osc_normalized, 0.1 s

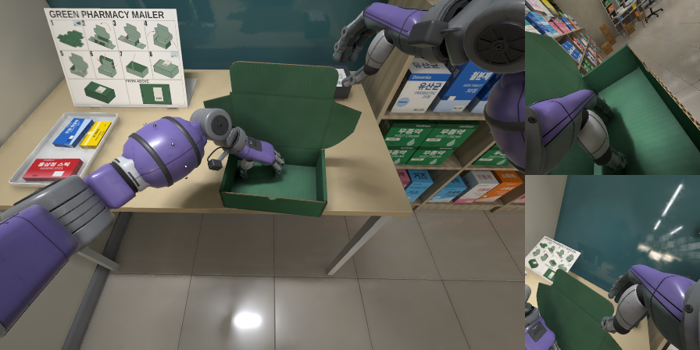R 524 -144 333, 32 33 -89, 92 14 38, 36, tips 15 21 124, 21 72 125, 4 72 125, -12 73 122. L 527 3 17, 7 0 -100, -11 99 -1, 70, tips 14 -4 124, 20 -89 125, 4 -88 125, -13 -88 122. Base. Head 0 54. Camera 140 0 546, 59 0 -81, 0 -100 0

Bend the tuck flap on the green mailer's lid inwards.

[0.101, 0.066, -0.006, 0.036, -0.027, -0.134, 0.25, 0.000, 0.000, 0.000, 0.000, 0.000, 0.000, 0.000, 0.000, 0.000, 0.000, 0.000, 0.000, 0.000, 0.000, 0.000, 0.000, 0.000, 0.000, -0.39, 0.000, 0.000, 0.000, 0.000, 0.000, 0.000, 0.000, 0.000, 0.000, 0.000, 0.000, 0.000, 0.000, 0.000, 0.000, 0.000, 0.000]
